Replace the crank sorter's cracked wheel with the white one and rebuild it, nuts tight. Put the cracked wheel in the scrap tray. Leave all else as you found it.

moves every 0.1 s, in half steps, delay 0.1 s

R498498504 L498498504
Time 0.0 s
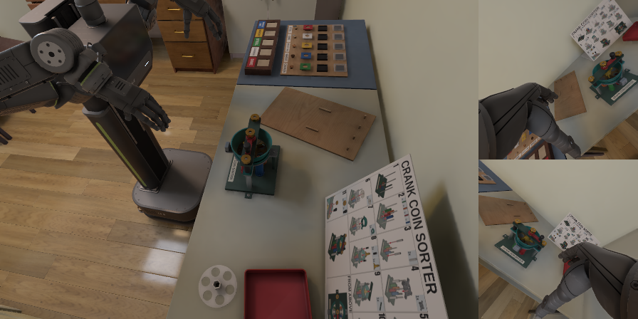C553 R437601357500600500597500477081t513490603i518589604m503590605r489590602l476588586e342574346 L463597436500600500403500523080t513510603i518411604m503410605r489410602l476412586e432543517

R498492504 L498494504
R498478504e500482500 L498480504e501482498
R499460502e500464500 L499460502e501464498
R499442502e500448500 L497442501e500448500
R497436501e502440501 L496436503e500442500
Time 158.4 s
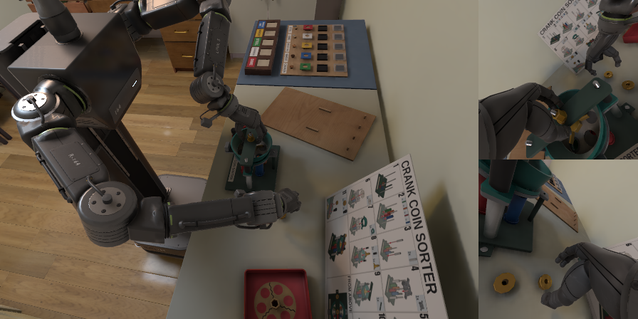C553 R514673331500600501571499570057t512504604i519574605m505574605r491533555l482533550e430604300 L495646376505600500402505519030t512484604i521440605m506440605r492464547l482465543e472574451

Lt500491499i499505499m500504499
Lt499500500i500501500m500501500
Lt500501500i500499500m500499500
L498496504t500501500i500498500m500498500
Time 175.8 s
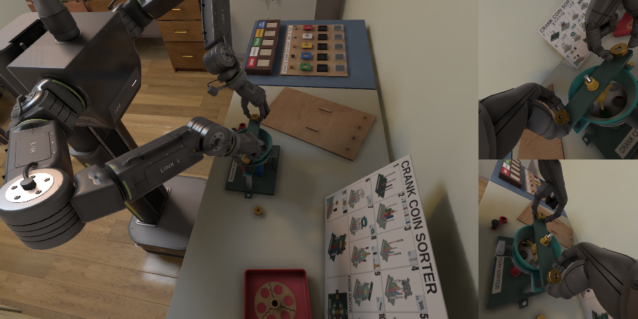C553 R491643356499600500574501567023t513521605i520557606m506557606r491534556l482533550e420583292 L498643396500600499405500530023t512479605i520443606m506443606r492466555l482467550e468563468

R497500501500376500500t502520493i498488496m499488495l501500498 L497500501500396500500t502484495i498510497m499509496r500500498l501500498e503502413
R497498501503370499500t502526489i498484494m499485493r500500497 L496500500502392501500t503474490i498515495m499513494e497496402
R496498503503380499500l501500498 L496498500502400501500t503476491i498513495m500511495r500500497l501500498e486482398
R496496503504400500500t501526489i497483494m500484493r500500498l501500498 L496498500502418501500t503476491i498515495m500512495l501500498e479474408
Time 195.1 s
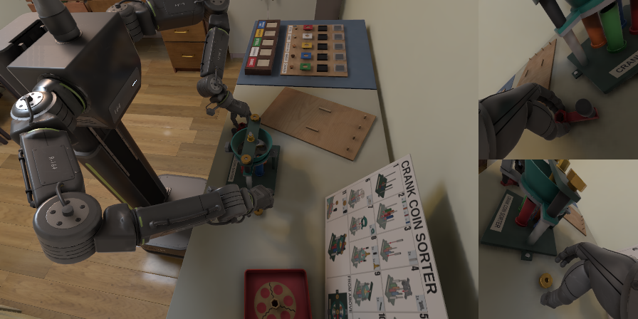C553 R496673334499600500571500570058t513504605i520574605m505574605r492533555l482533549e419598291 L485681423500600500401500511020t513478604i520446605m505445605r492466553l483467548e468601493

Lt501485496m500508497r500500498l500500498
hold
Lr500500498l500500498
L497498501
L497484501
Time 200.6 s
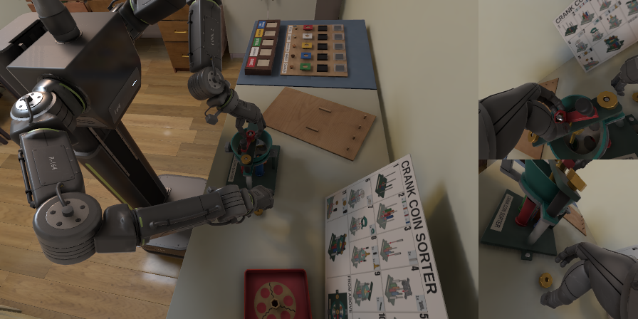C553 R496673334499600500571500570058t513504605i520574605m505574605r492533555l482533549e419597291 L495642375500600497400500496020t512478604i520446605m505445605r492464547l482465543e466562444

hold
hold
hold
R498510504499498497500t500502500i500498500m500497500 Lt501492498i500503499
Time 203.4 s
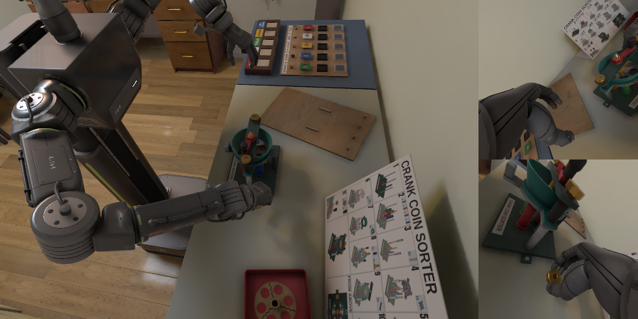C553 R496667337501600500568500573021t512521604i521554606m505554605r492534548l482535543e419595291 L491619431500600500406500535049t513492604i520430605m506430605r492466555l482468550e446562511

R494368537500476500500
R493366539500476500500e503452504 L497498501
R494374537500476500500e507452508
R496398533500480500500
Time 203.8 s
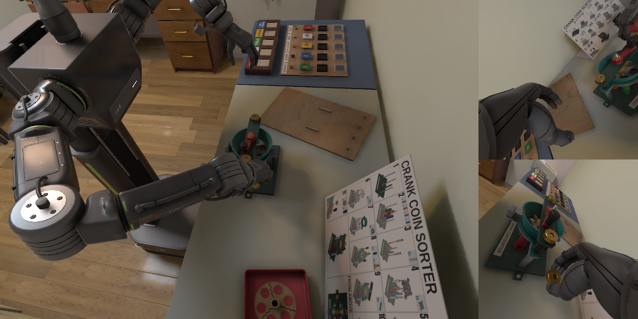C553 R496647342501600500558500581021t513521604i521554606m505554605r491535547l482535543e418588291 L491619431500600500406500535049t513492604i520430605m506430605r492466555l482468550e446561511

R495424529499482502500
R495448529499482502500
R496460531500480500500
R494462541500474500500
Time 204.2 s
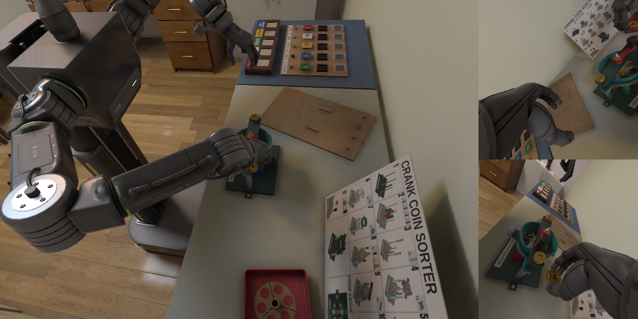C553 R496637347500600499550500587021t513521604i521554606m505554605r491535547l482535543e420584292 L491619431500600500406500535049t513492604i520430605m506430605r492466555l482468550e446561511

R495458548500470500500
R495462548502470501500
R496470542500474500500
R495482535500478500500
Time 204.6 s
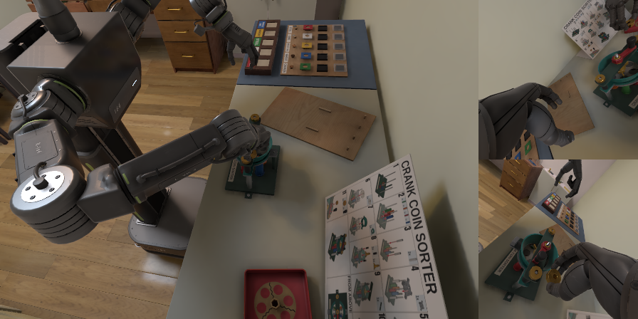C553 R495631354500600500536500593021t513521604i521554606m505554605r491535547l482535543e424583296 L491619431500600500406500535049t513492604i520430605m506430605r492466555l482468550e446561511

R494490532500478500500
R495494540500474500500e528496524
R494498550500468500500
R495498564500460500500t502514497i498491497r500501499
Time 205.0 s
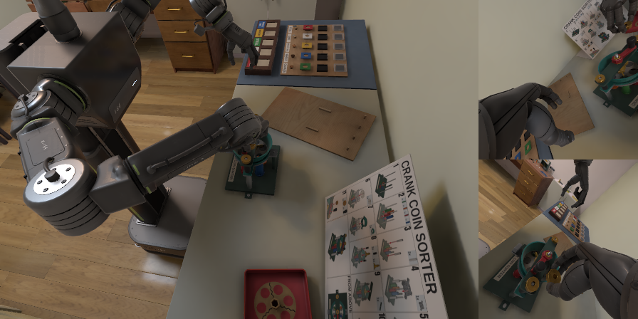C553 R495630360500600500523500597021t513521604i521554606m505554605r491535547l482535543e428582299 L491619431500600500406500535049t513492604i520430605m506430605r492466555l482468550e446562511

R494498570500456500500
R495498564500458500500
R493500552500464500500
R492502545500470500500
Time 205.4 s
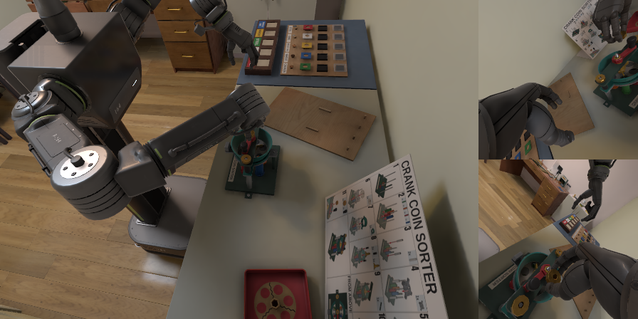C553 R494630370500600499500501600021t513521604i520554605m505554605r491536547l482535543e435584305 L491619431500600500406500535049t513492604i520430605m506430605r492466555l482468550e446562511

R494502541500474500500
R495510535500480500500
R496518527500486500500
R497522516e513506515
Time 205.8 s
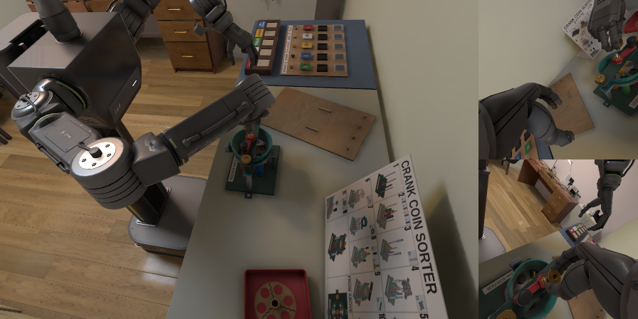C553 R494631375500600499488501599021t513521604i520554605m505554605r491536547l482535543e439585310 L491619431500600500406500535049t513492604i520430605m506430605r492466555l482468550e446562511

R497520507
R497514501501498498500
hold
hold
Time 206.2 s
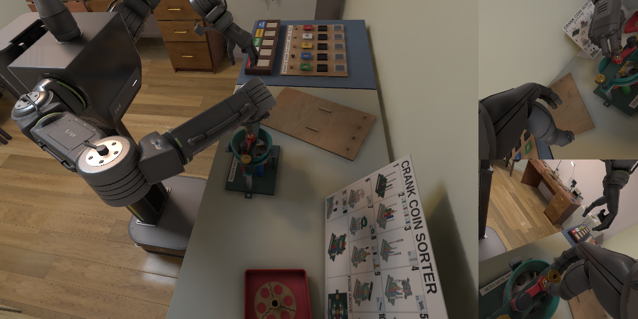C553 R494634376501600500486500599021t513521604i520554605m505554605r491536547l482535543e440586310 L491619431500600500406500535049t513492604i520430605m506430605r492466555l482468550e446562511

hold
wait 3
R496498498t500514496 L496498498
hold
hold
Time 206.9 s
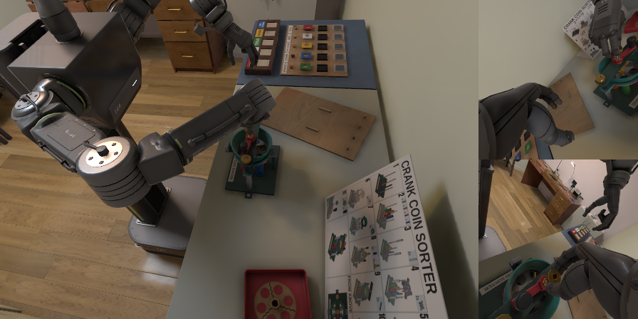C553 R494634376501600500486500599021t513521604i520554605m505554605r491536547l482535543e440586310 L491619431500600500406500535049t513492604i520430605m506430605r492466555l482468550e446561511

hold
R501502498498500504500 L498500499
R503504499
R503510499500500504500
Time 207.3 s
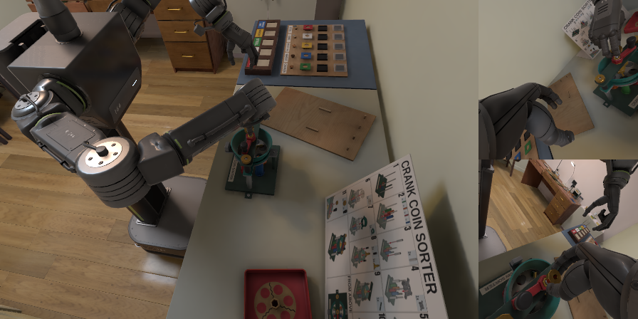C553 R494634376500600499486501599021t512521604i520554605m505554605r491536547l482535543e440586311 L491619431500600500406500535049t513492604i520430605m506430605r492466555l482468550e446561511

R500514500
R498516499
R498514499500504500500 L496498498
R498508499498524499500t502514496
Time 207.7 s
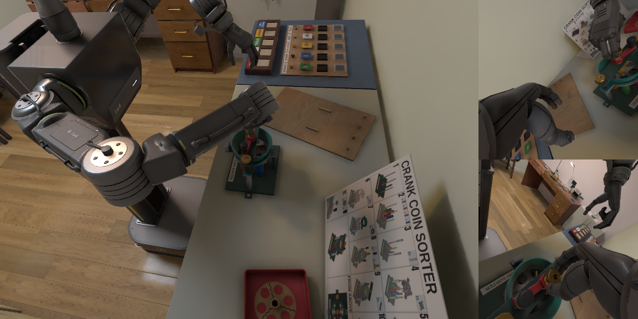C553 R494637376498600500486500599021t512521604i520554605m505554605r491536547l482535543e440587311 L491619431500600500406500535049t513492604i520430605m506430605r492466555l482468550e446561511

R498504499498550499500
R498500499498582499500e466466464
R496500498500606500500
R496500498500622500500e458414476
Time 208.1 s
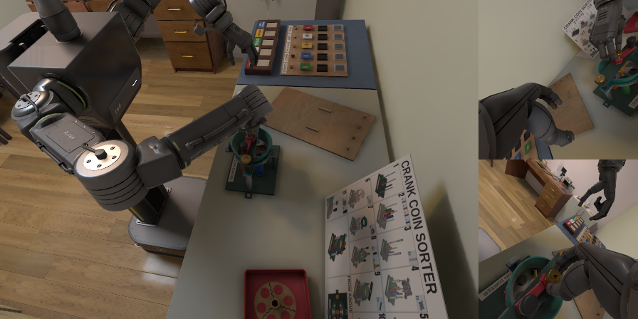C553 R494637376498600498514502599021t512521604i520554605m505554605r491536547l482535543e436583306 L491619431500600500406500535049t513492604i520430605m506430605r492466555l482468550e446561511

R496500498503628499500
R496500498503616499500
R496498500504596497500e490428522
R496498500503564499500
